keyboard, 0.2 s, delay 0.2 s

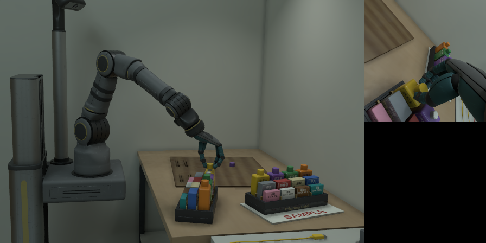R 95 353 1354, 0 100 0, 99 0 12, 16, tips 13 25 104, 18 54 105, 3 54 105. Base. Camera 470, 0 16 99, 100 -2 0

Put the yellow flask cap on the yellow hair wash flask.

> a1 f3 x4
